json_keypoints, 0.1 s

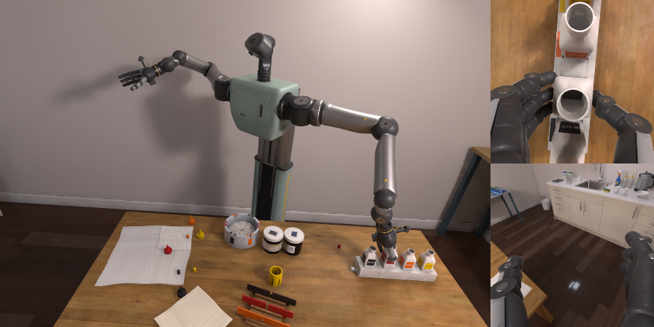R 436 -557 609, 92 -22 -34, -22 -97 3, 126, tips 0 -75 145, 23 74 147, 0 74 147, -23 74 147. L 115 761 106, -27 30 -91, 79 62 -4, 40, tips 0 30 144, 23 -28 146, 0 -28 146, -23 -28 146. Base. Camera 1212 829 1007, -69 -54 -49, -64 77 5
{"right": {"points": [326.4, -531.1, 649.3, 452.5, -486.0, 606.8, 420.2, -628.5, 611.2], "thumb": [0.0, -75.3, 145.1], "index": [23.0, 73.6, 146.7], "middle": [0.0, 73.6, 146.7], "ring": [-23.0, 73.6, 146.7]}, "left": {"points": [147.6, 725.3, 215.8, 138.2, 779.3, 105.0, 91.2, 742.6, 107.1], "thumb": [0.0, 29.6, 144.3], "index": [23.0, -27.9, 146.0], "middle": [0.0, -27.7, 146.5], "ring": [-23.0, -27.8, 146.3]}, "base": [0.0, 0.0, 0.000]}

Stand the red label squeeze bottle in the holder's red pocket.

{"right": {"points": [326.2, -531.1, 649.3, 452.3, -486.1, 606.9, 420.1, -628.5, 611.2]}, "left": {"points": [147.5, 725.0, 210.0, 132.2, 774.4, 99.5, 97.0, 746.9, 101.1], "thumb": [0.0, 14.7, 140.1], "index": [23.0, -21.1, 144.9], "middle": [0.0, -18.1, 144.5], "ring": [-23.0, -20.7, 144.9]}, "base": [-0.1, -0.1, 0.000]}
